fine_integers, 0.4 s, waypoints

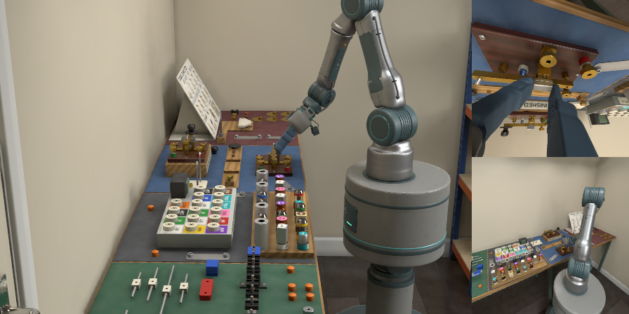R 357 -258 841, 63 9 -77, 13 97 22, 29. Base. Camera 793 2131 1626, -11 -94 -32, -99 12 -1
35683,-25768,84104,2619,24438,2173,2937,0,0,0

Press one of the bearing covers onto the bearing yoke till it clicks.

36006,-25564,84084,2615,24450,2175,36,-1,-2,-2
